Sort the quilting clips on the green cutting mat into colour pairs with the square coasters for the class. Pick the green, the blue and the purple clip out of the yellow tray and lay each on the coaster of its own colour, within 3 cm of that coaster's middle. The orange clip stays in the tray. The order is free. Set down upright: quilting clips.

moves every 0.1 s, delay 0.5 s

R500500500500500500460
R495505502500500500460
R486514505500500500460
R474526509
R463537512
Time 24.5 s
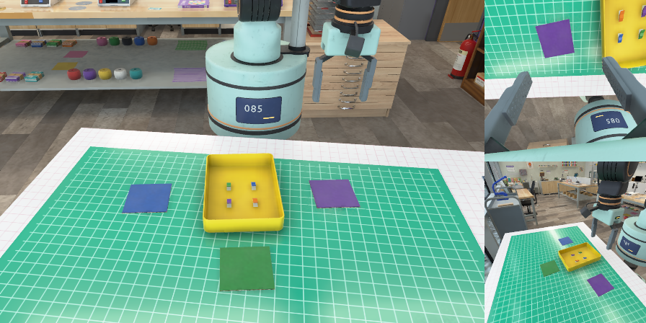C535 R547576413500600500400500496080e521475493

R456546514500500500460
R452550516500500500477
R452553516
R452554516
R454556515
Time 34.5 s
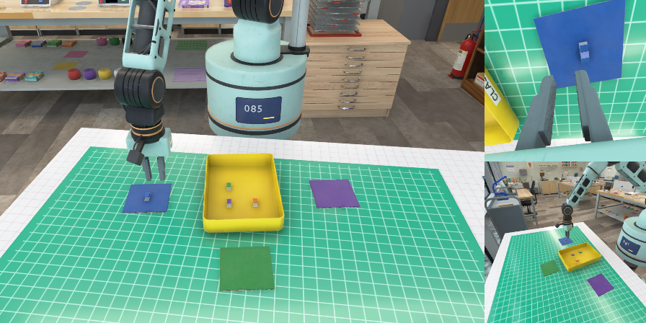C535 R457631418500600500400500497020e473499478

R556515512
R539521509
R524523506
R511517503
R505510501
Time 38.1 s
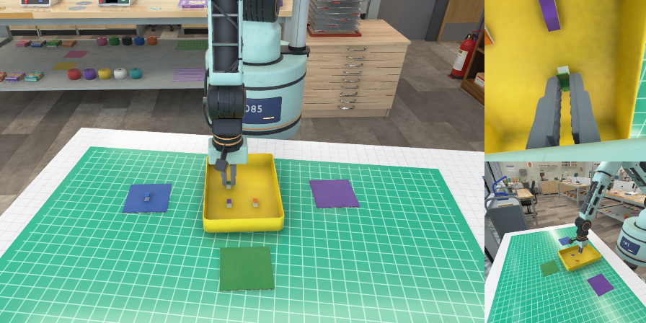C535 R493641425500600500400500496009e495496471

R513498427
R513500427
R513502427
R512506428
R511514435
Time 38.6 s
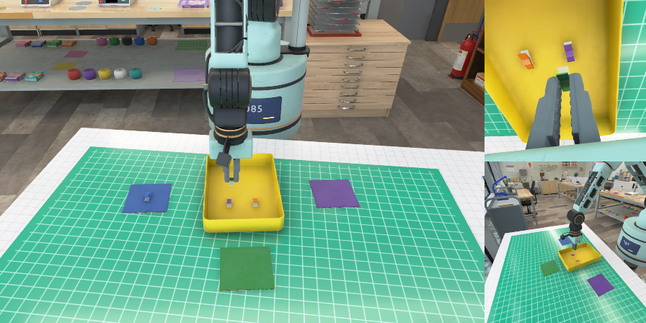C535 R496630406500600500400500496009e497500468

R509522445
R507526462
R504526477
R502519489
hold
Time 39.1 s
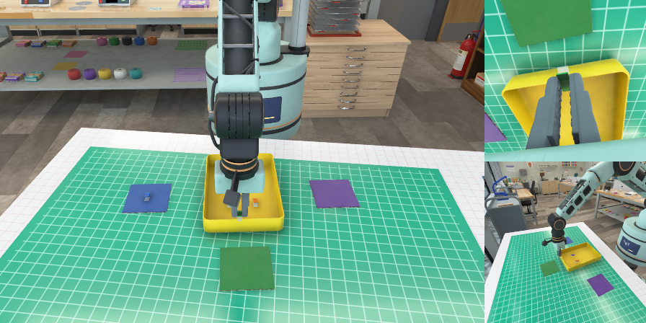C535 R501630379500600501400500496009e501520456

hold
hold
hold
hold
R500505501
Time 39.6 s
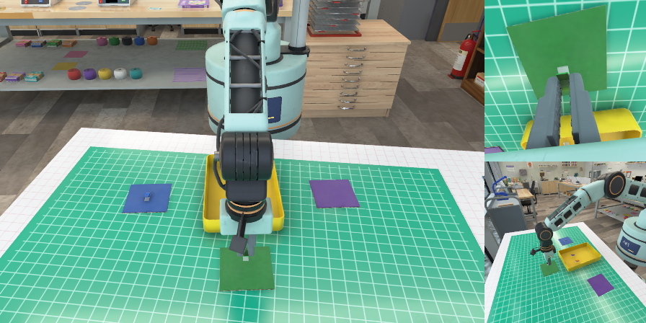C535 R503639366500600500400500496009e503536450

R500510501
R500513501
R500513500
R500510500
R500508500
hold
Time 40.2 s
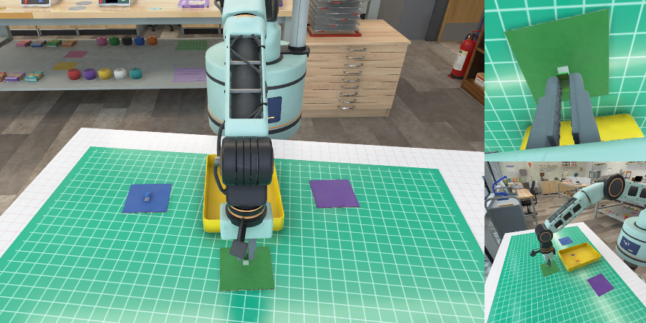C535 R503641366500600500400500496009e503537450

R500503500500500500511
hold
hold
hold
hold
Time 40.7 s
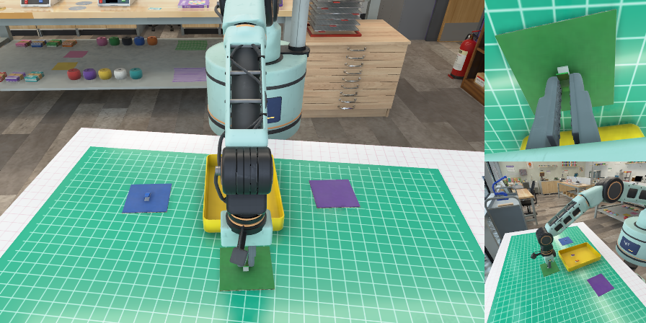C535 R503645366500600500400500496009e503540449

hold
hold
hold
R499488501
R499476503
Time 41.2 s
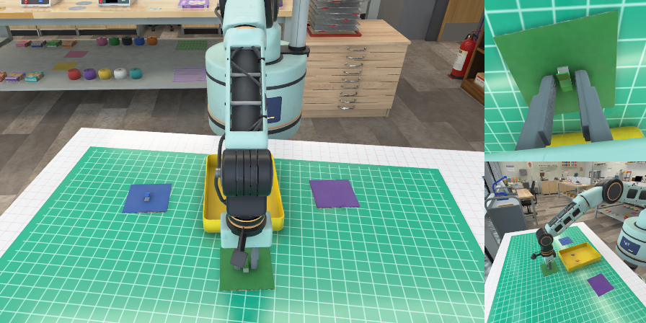C535 R503645366500600500400500496020e503540449

R497462513
R495456525
R491461542e487434524
R488472555
R486484564
R486492568
R486497570
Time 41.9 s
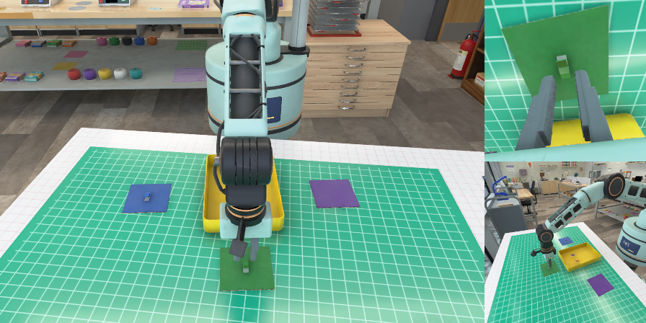C535 R502637369500600500400500496020e502531452

R486501570
R487509563
R488516554
R492521537
R495522523
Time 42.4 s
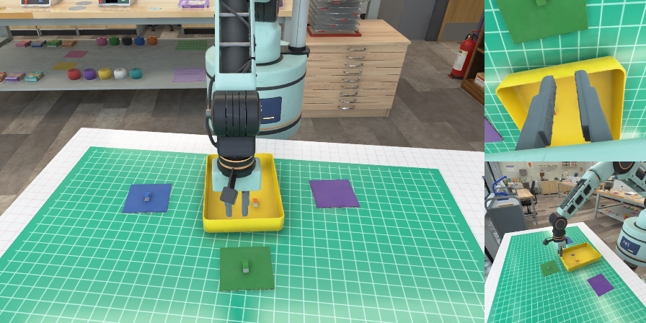C535 R498630391500600499400500496020e497507463

R498516511
hold
hold
hold
hold
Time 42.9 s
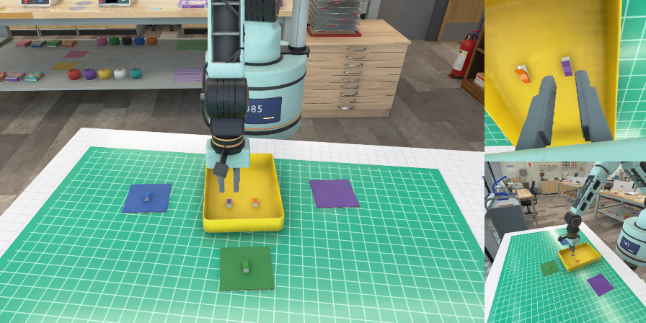C535 R493635410500600500400500496020e495500468

R501507500
R501513499
R501517499
R501517499
R500514500
R500511501
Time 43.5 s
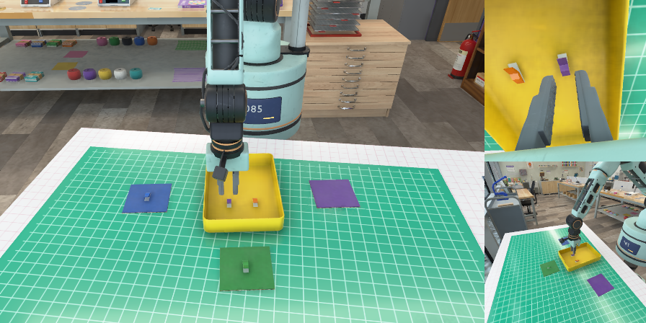C535 R493638411500600500400500496020e495501467

R500507500
hold
hold
hold
hold
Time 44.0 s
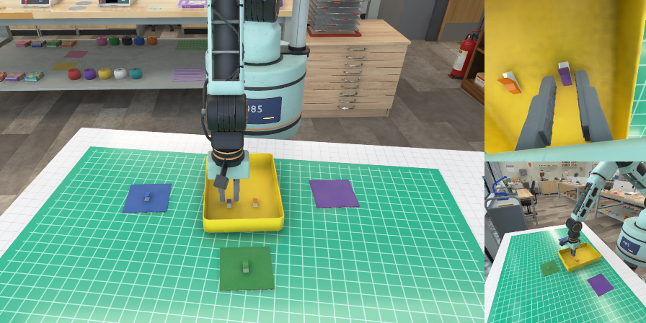C535 R494643411500600500400500496020e495506465

R500500501500500500480
hold
hold
hold
hold
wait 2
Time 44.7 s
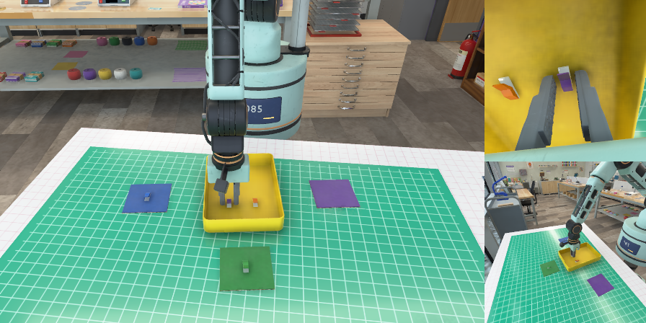C535 R494645410500600500400500496020e495506464

hold
R500486500
R503473501
R516459502
R532455505
R550464508
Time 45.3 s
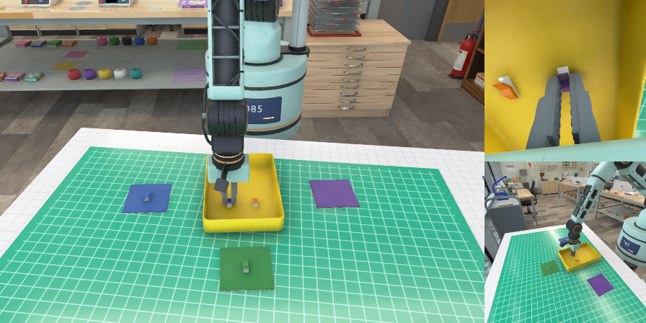C535 R494645411500600500400500496009e495506464

R563476510
R570488512
R574495512
R575498512
R576500512
